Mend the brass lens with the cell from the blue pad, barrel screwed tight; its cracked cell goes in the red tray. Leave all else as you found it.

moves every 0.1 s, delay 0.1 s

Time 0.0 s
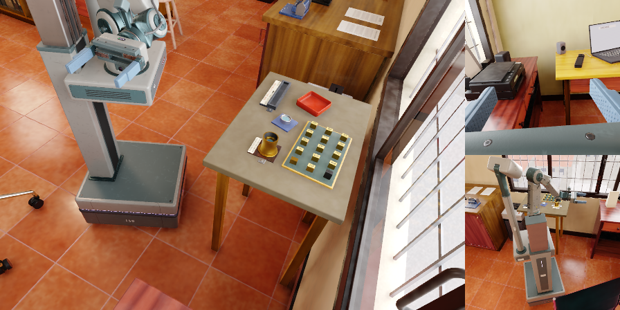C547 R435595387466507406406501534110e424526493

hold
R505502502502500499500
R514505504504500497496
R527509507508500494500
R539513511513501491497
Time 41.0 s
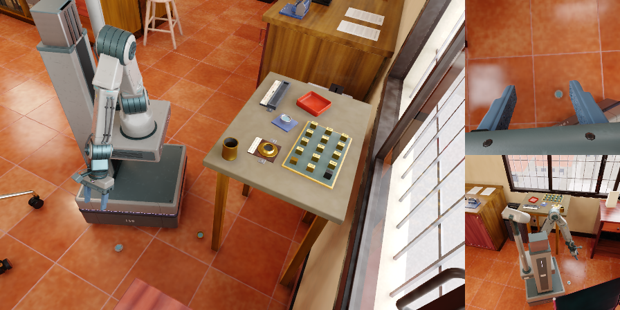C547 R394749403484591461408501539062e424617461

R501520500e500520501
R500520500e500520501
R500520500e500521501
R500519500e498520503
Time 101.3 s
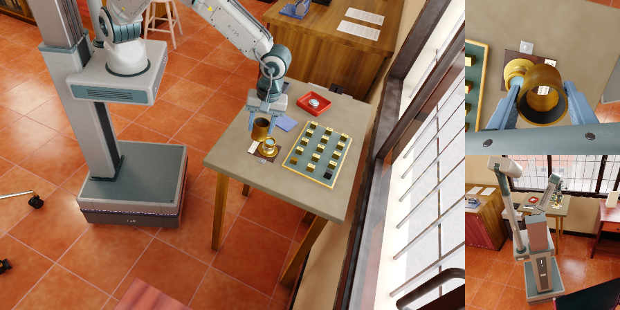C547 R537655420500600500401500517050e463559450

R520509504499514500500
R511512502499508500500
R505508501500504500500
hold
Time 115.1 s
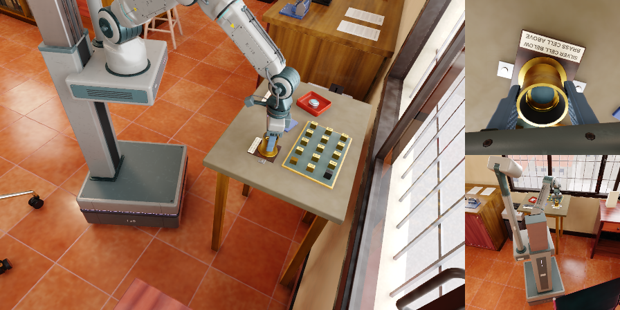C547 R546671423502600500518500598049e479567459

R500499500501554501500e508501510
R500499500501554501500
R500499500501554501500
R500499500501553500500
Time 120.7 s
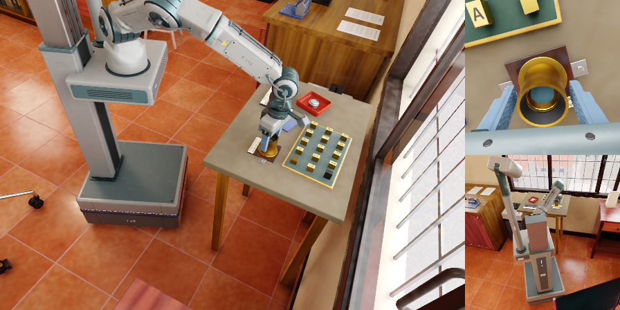C547 R546671422500600500444500417062e468575440

R500500501500494500500
hold
hold
R499500500500500500460
R500500500500502500460
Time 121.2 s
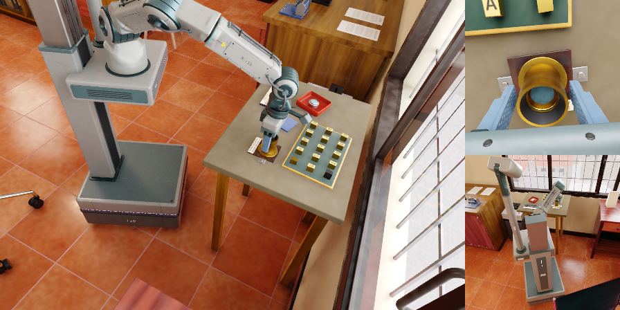C547 R546671422501600500453500412062e468576439

R500500500500513500460
R500500500500526500490
R500500500500540500490
R500500500500550500490
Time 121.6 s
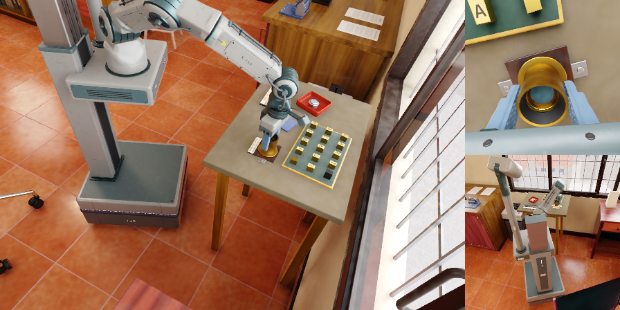C547 R546671423501600500437500422050e468575440

R500499500500555500500
R500499499500556500500
R500499499499556500500
R500499499499555500500
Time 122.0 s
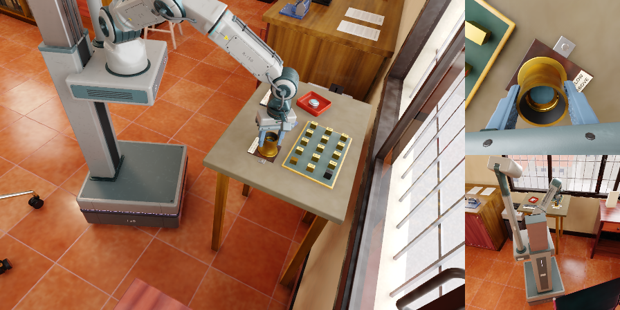C547 R546671423501600500401501489050e472572446

R499499499499555501500
R499499499499556501500e507496511
R499499499500556501500
R499499499500556501500
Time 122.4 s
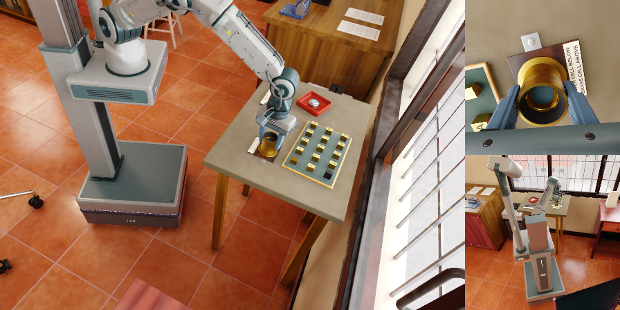C547 R547671423501600500424501565050e475569451

R499499500500555501500
R499499500500555501500
R499499500500556501500
R499499500500556501500
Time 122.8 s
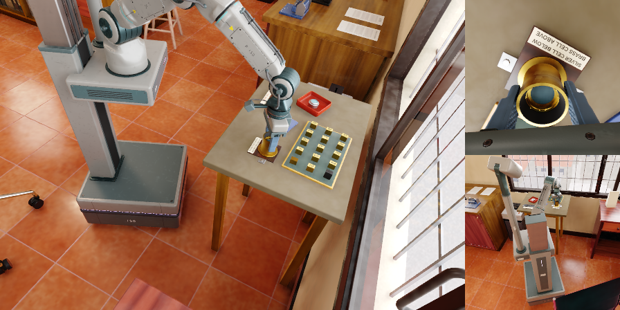C547 R547671423502600500496500600050e478568457

R499499500501555501500
R499499500501555501500
R499499500501555501500
R499499500501556501500
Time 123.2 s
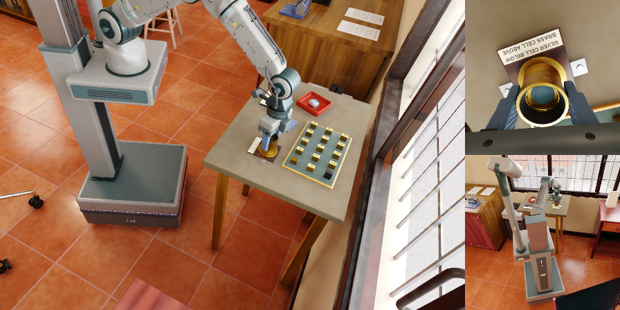C547 R547671422501600500571499570050e482567463

R499499500501556501500
R499498500501555500500
R500498500501555500500
R500498500501556500500
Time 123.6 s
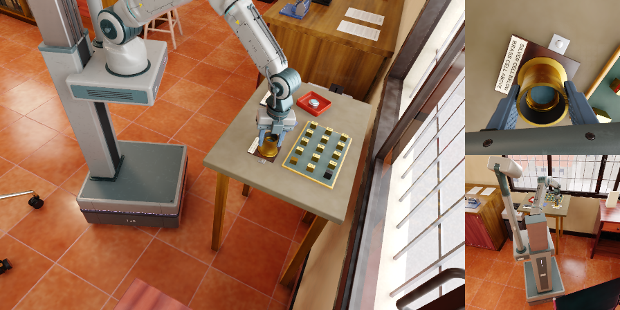C547 R546672422501600500600499495050e486568470

R500498500501556500500
R500498500500555500500
R500498500500555500500
R500498500500555500500
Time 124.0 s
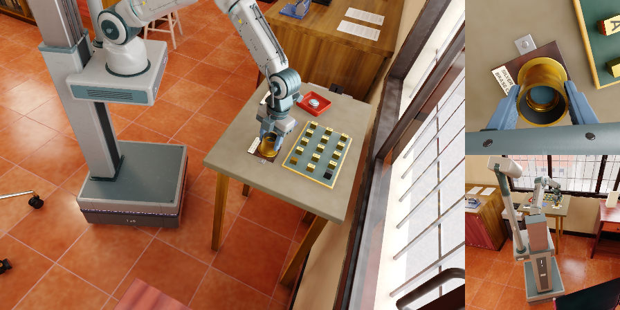C547 R546672423501600500564499423050e490570476

R501498500501556500500
R501498499500555500500
R499498499500550501500
R500499499501538501500
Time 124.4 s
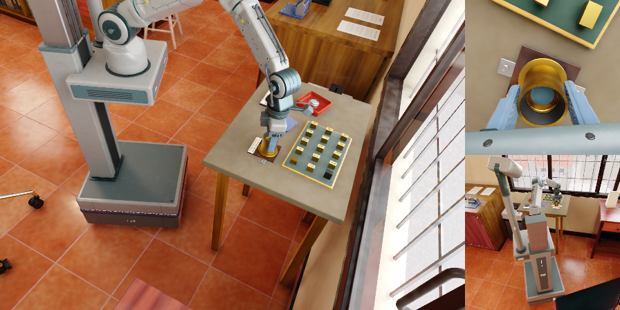C547 R546672423501600500492500400050e494572481

R500499500501523500500
R499499500
hold
hold
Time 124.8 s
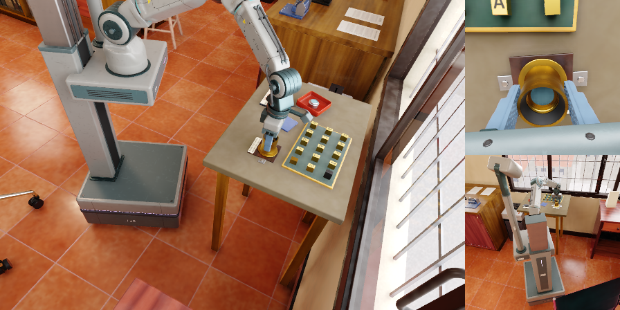C547 R547672422501600499460500408050e495574483

hold
R499499500501503500526
hold
hold
hold
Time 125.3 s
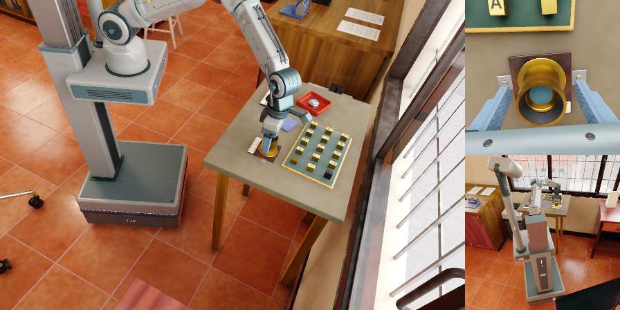C547 R546671422501600500458500409076e495574483

R500499501
R500494501
R500487501
R500478500
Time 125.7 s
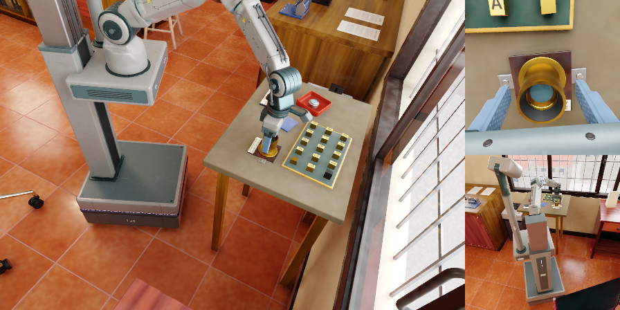C547 R546670422501600500457501410076e495573483

R498469501499500500512
R492460505498500498500
R486456509497500495515
R483465511496500494500
